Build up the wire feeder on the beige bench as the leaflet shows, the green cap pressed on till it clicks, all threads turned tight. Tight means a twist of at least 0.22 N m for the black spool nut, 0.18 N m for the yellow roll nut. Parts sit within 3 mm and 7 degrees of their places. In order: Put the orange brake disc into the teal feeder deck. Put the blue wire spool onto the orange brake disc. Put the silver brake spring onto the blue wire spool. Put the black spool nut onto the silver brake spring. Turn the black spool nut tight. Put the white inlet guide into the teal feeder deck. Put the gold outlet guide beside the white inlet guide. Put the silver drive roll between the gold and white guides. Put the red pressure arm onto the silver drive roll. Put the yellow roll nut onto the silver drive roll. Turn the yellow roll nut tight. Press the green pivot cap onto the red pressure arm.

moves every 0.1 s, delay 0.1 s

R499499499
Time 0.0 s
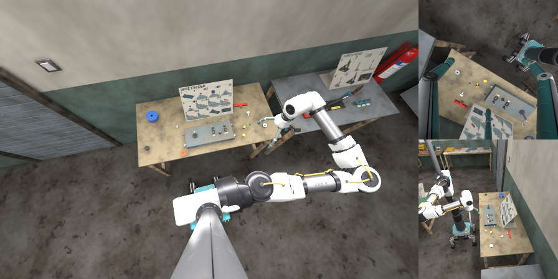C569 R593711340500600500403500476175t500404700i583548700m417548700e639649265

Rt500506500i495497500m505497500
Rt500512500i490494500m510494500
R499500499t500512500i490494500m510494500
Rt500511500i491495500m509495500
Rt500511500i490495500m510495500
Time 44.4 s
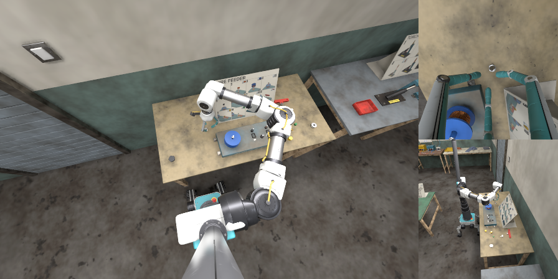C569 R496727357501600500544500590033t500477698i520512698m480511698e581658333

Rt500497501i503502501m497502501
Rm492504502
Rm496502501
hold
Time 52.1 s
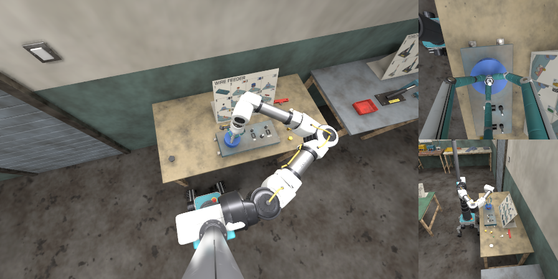C569 R536715335500600502535498594017t500488699i515509699m487508699e619653308

hold
Rt500506498i492495497m509495497
Rt500499500i500500501m500500501
Ri501500500m499500500
R499499499t500498500i501500500m499500500
Rt500498500i501501499m499501499
Rt500497500i502501500m498501500
Rt500490500i507504500m493504500
Rt500485500i512507500m488506500
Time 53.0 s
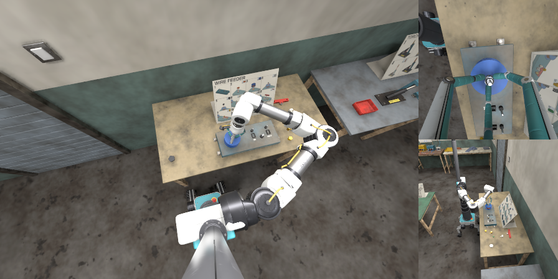C569 R536715335500600502535498594025t500483699i518511699m484510699e619653308

Rt500485501i512507501m488506500
Ri506503501m492504500
Ri502501500
Rt500499500
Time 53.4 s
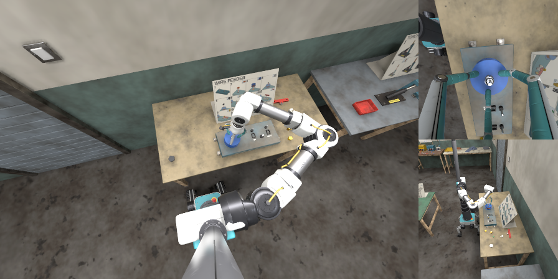C569 R536715335500600502535498594055t500466700i530517700m471517699e619653308

R499493499e501494498
R499484499
R498470499
R497458498
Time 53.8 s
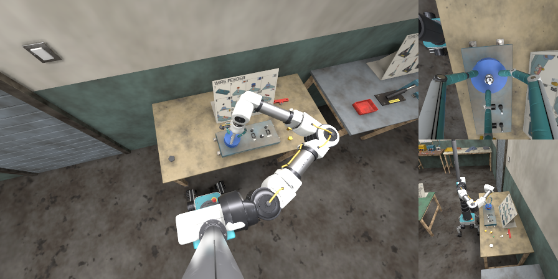C569 R536711335500600502535498594056t500466700i530518699m470517699e619651308

R487457495500499500500
R469467490500498499500
R451485485500495499500
R439503482500492499500
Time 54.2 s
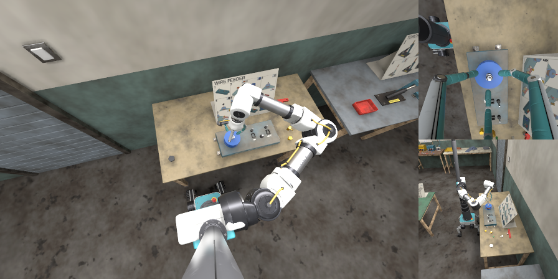C569 R529700333500600502534498594056t500466700i530518699m470517699e615648312

R434514481500490500500e448501538
R433520480499489500500e445503536
R433521479499489501500
R433522479499489501500
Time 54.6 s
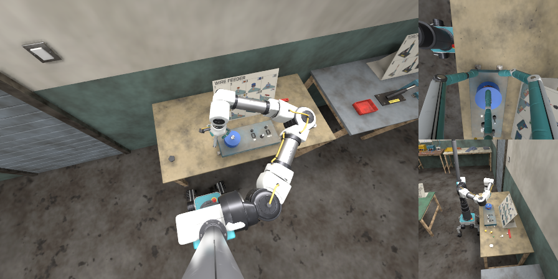C569 R506705326501600501521498598056t500466700i530518699m470517699e591647329

R433522479500488501500
R433522479500488501500
R432521479500488501500
R432521479500489501500
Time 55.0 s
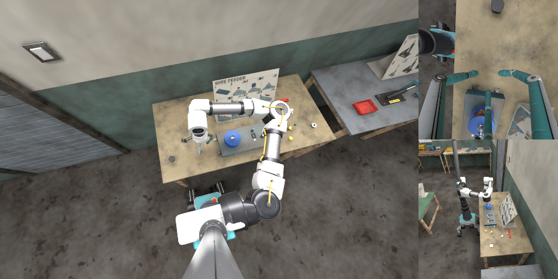C569 R483713319501600501508499600056t500466700i530518699m470517699e568650337

R432521480500489501500e432509507
R433522480500489501500e434509503
R433522479500488501500
R433522479500488501500
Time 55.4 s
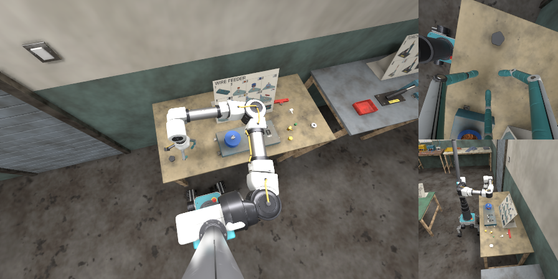C569 R461721313501600500494500600056t500466700i530518699m470517699e544654339

R438520481500490501500
R448517484500493501500
R464511488500495501500
R480505493
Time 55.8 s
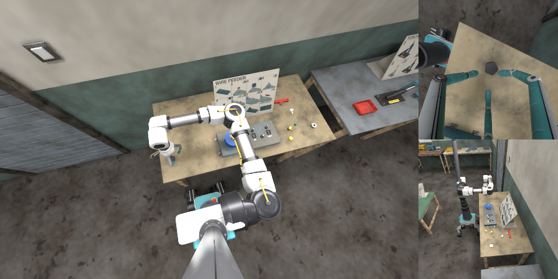C569 R443727308501600500484500599056t500466700i530518699m470517699e526657336

hold
R498500499
hold
hold
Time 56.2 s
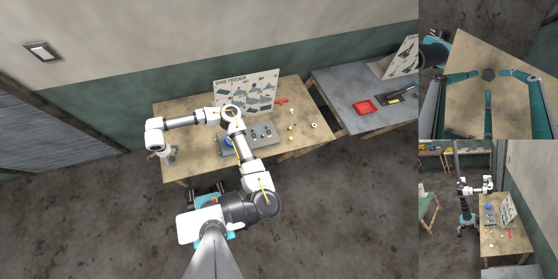C569 R441728308500600500483500599056t500466700i530518699m470517699e525657336

hold
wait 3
R500509499
R499518499
R500521499
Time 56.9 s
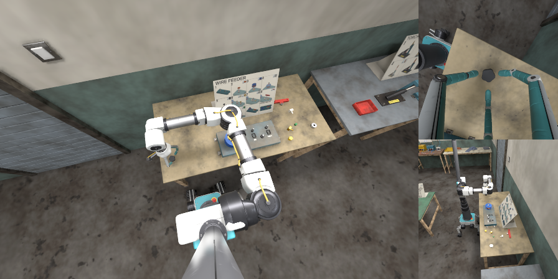C569 R441730308500600500483500599056t500466700i530518699m470517699e525659336

R499517499
R499512499
R499510499
R499508499
